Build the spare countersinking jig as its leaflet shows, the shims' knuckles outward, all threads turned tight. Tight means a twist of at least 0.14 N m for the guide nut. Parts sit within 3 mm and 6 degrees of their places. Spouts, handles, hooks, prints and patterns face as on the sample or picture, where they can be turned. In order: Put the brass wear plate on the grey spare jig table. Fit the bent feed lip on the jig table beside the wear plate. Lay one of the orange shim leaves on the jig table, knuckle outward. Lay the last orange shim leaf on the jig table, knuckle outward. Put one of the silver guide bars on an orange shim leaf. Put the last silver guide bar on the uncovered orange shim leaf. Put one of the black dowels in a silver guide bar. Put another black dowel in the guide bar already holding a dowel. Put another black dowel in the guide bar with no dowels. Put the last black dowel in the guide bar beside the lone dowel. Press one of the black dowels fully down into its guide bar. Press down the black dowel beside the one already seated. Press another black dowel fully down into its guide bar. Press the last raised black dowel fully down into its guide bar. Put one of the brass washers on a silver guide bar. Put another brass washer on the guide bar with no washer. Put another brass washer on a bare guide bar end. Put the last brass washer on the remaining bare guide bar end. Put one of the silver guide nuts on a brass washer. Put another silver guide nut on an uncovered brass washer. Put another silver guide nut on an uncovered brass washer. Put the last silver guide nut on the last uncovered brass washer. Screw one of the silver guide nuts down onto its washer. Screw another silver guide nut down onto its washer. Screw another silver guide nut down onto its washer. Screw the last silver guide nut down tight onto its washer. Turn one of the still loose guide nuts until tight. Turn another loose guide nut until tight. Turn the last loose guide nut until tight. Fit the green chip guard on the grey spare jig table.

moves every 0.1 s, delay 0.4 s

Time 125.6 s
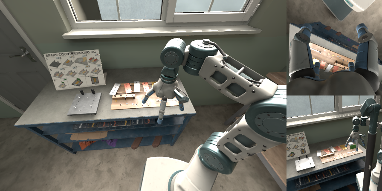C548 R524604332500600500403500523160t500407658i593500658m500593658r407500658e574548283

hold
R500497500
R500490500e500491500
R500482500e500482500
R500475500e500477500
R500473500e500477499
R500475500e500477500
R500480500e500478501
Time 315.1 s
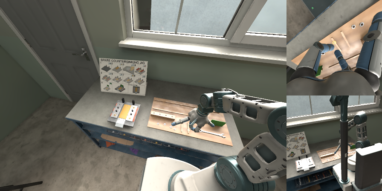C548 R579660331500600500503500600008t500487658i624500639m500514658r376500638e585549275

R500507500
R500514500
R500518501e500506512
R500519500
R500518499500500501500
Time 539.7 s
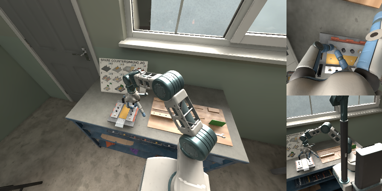C548 R481667374501600495424497435008t500486658i624500638m500514658r376500638e524571330

Ri497500503r503500503
Rt500503499m500495498
Ri500500499m500494497r500500499
Rt500503499i501500499m500493497r499500499
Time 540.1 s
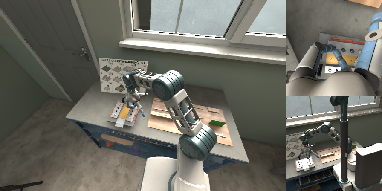C548 R481666375501600495424497435000t500490656i621500641m500508655r379500641e524571330

Rt500504498i499500500m500492496r500500499
Ri496500503m500491495r504500503
Rt500505497i495500504m500490494r505500504
Rt500506496m500489493
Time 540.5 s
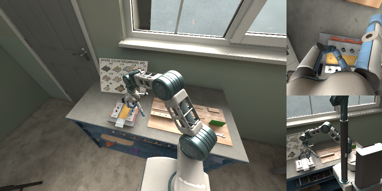C548 R481666375501600495424497435000t500493655i619500643m500507655r382500643e524571330

Rt500507496i497500503m500488492r503500503
Ri497500502m500487492r503500502
Rt500508495m500486491
R501502500500501500500t500509495i500500499m500484490r500500499
R501502500500506499500t500510494i498500501m500483489r502500501
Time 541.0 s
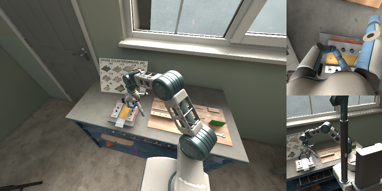C548 R481666375501600495424497435000t500492655i615500646m500507655r385500646e524571330

R500502500500511499500
R500502500500513499500t500511494i497500502m500481488r503500502
R501502500500513499500t500512493i497500502m500480487r503500502
R501502500500514499500
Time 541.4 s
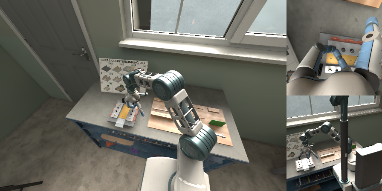C548 R481666375501600495423497436000t500492655i612500647m500507655r388500647e524571329

R501502500500514499500t500513492i497500502m500478485r502500502
R501502500500514499500t500514491m500477484r502500502
R501502500500514499500
R501502500500514499500t500516490i498500501m500476482r502500501
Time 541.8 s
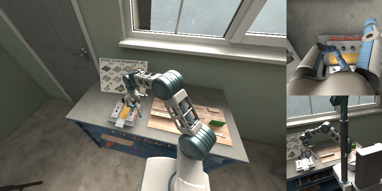C548 R481666375501600495412499453000t500492655i609500649m500507655r391500649e524570329

R501502499500514499500t500516489i498500502m500475481r500500499
R501502499500514499500t500517489i497500502m500474480r500500499
R501502499500514499500t500518488m500473479r503500501
R501502499500514499500m500472478r504500502
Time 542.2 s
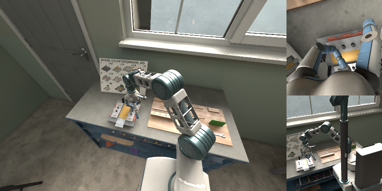C548 R481666375501600495405500469000t500492655i608500650m500506655r392500651e523570329

R501502499500514499500t500519487i498500501m500471477
R501502499499514499500
R501502500499514499500t500520486i498500501m500469475r502500502
R501502499500514499500
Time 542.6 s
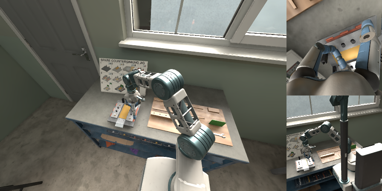C548 R481666375501600495400501491000t500492655i604500652m500506655r395500651e523569329

R501502499500514499500t500522484i497500501m500468473r503500502
R501502499500514499500i497500501m500467472
R501502499500514499500t500523483i497500501m500466471
R501502499499511499500i498500501m500465470r503500501
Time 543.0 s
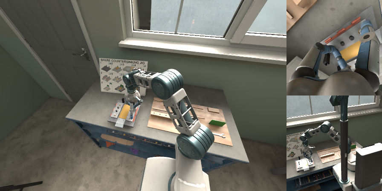C548 R481666375501600495401501511000t500492655i603500653m500506655r397500653e523569329

R501502499499507499500
R500500500500500500500t500524482i498500501m500465469
hold
hold
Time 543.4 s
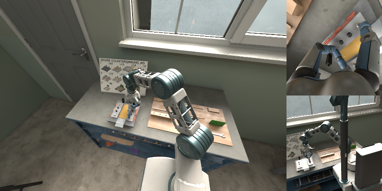C548 R481666375501600496404502528000t500492655i600500654m500506655r400500655e523568329

hold
hold
R500501500500504499500
R501502499499509499500
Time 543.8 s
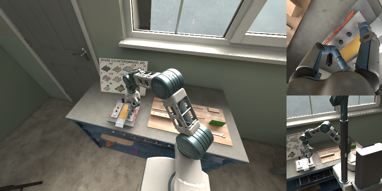C548 R481666375500600495404502529000t500492655i598500655m500506655r402500655e523568329

R501502499499511499500
R501502499500511499500
R501502499500512499500r501500501
R501502499500512499500
R500502499499512499500
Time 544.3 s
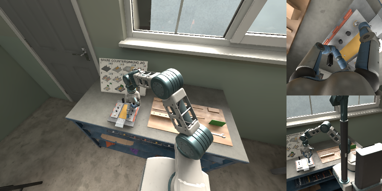C548 R481666375501600495407502536000t500492655i598500655m500506655r402500655e523568329

R500502499499511499500
R501502499499507499500
hold
hold
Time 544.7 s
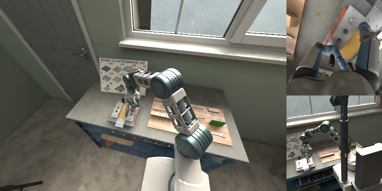C548 R481666375501600496414503550000t500492655i598500655m500506655r402500656e522568329

R500500500500500500500
hold
hold
hold
Rt500523483i501500500m500467471r499500499
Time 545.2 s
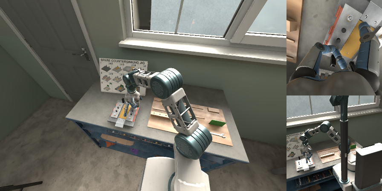C548 R481666375501600495418504556000t500492655i598500655m500506655r403500656e522568329

Rt500514491i509500495m500479484r490500494
Rt500500499i520500488m500498498r485500491
Rt500493502i518500489m500509502r480500487
Rt500491502i514500490m500511503r481500487
Rt500491503i511500491m500512504r486500490
Rm500506502
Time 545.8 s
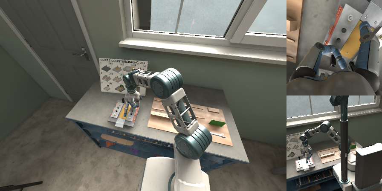C548 R481666375501600495417504556000t500492655i602500653m500506655r399500654e522568329

Rt500500501m500501501r497500497
Rt500502500m500499500
Rm500498500
hold
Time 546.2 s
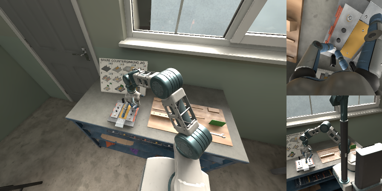C548 R481666375501600495418504556014t500483657i620500641m500516657r378500640e522568329

R500497500
R501491499
R498485499500497500500
R490480501499488500500
R480480505499478501500
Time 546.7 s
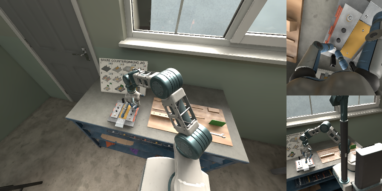C548 R481666375501600495418504556012t500484658i624500638m500515658r376500638e522568329

R471487508499470501500
R467495509499467501500
R464500508499465501500
R465503508499466502500
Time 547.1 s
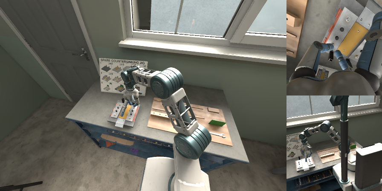C548 R478659375501600494411504546011t500484658i624500638m500515658r376500638e522567328

R466506509499468502500
R470509508500473502500
R478511505500480501500
R488510503500488501500
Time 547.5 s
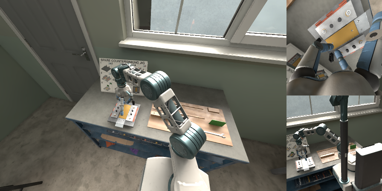C548 R462657379502600493400502493011t500484658i624500638m500515658r376500638e509575333

hold
R499502500
R500500499501500500500
R500500500
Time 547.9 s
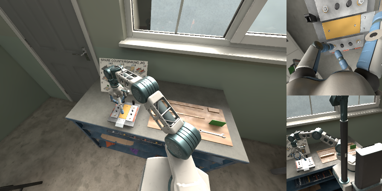C548 R453661381503600493407500464011t500484658i624500638m500515658r376500638e502582335

hold
hold
R500504500
R500509500
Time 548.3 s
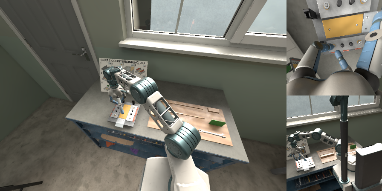C548 R452662381503600494408500461011t500484658i624500638m500515658r376500638e501584335

R500512500
R500510500
R500506499
hold
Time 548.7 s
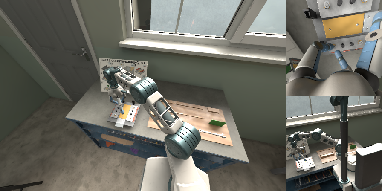C548 R452663382503600494408500462011t500484658i624500638m500515658r376500638e501584336

R501500500
Rt500501500
hold
hold
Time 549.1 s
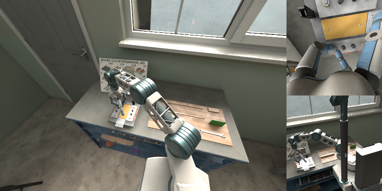C548 R452667381503600494408500461011t500484658i624500638m500515658r376500638e500585336

R500500500t500506497i498500501m500491496r501500501
Ri497500503r502500502
Ri496500504r503500502
Rr502500502
Rt500502499i497500503r502500502
Rt500502499i499500500m500496498r504500503
Rt500502499m500496498r503500502
Rt500503499m500495498
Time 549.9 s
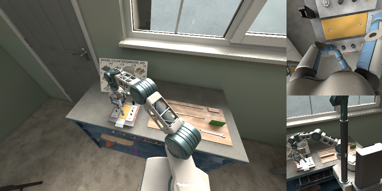C548 R452666382503600494408500462004t500488656i622500640m500511656r378500640e500585336

Rt500503499m500494497r503500503
Rt500504498i499500501m500493496r504500503
Rm500492495
Rt500505497m500491494
Ri499500501m500490494r502500502
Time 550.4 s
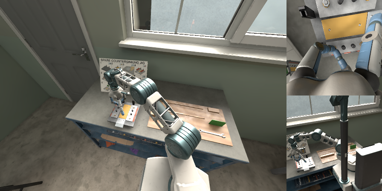C548 R452666382503600494408500461000t500491655i619500642m500508654r382500643e500585336

Rt500506497i499500501m500489493r502500502
Rt500507496m500487492
Ri499500501m500486492r500500499
R501502500500503500500t500508495i499500501m500485491r498500499
R501502500500508500500t500509495m500484490r500500499
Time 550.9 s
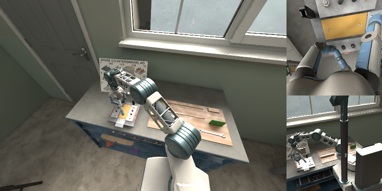C548 R452666382503600494408500461000t500491654i618500643m500508654r386500647e500585336

R501502500499513500500t500510494i498500501m500483489r504500502
R501502500499514500500m500482488r503500502
R501502500500514500500t500511493i498500501m500481487r504500503
R501502500500514500500t500512493i494500504r503500502
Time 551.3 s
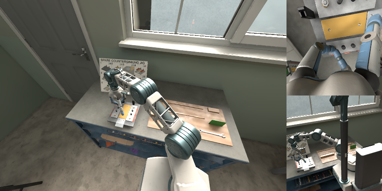C548 R452666382502600494407500464000t500491654i617500644m500507654r386500647e500585336

R501502500500514500500t500513492i493500505m500479485r504500502
R500502500500514499500
R500502500500514499500t500514491i494500504m500477483r502500501
R501502500500514500500
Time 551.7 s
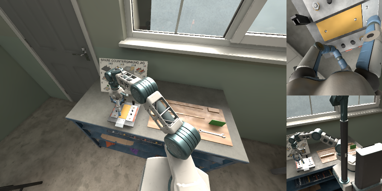C548 R452666382501600493401500483000t500491654i615500646m500507654r390500649e501584336

R501502500500514500500t500515490m500475482r502500501
R501502500499514500500
R501502500499514500500t500517489i498500501m500474480r503500502
R501502500500514500500i497500501m500473479
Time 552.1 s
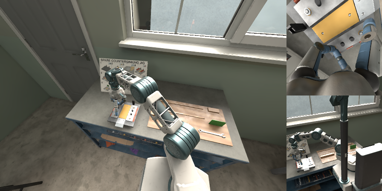C548 R452666382500600493400500503000t500491654i608500651m500507654r393500651e501583336

R501502499500514500500t500518488m500472478r502500502
R500502499500514500500t500519487i497500501m500471477r502500501
R500502499500514500500i498500501m500470476r502500501
R500502499500514499500t500520486i498500502m500469475r502500501
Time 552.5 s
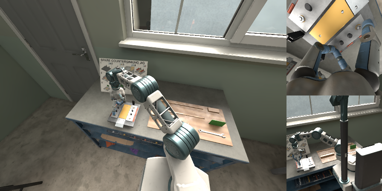C548 R452666382498600493403500523000t500491654i605500652m500507654r396500652e501582336

R500502500500514499500i498500502m500468474r502500501
R501502500499514500500t500521485i497500501m500468473r502500501
R501502499499514500500t500522484i498500501m500467471r503500501
R501502499500514500500
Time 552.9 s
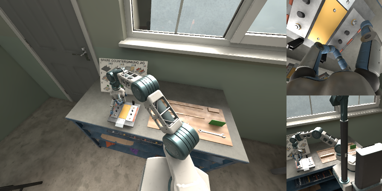C548 R452666382497600494410500544000t500491654i602500653m500507654r398500654e502580335

R500501499500514500500i498500501m500466471r502500501
R500501499500514500500
R500502499500514500500
R500501499500514500500
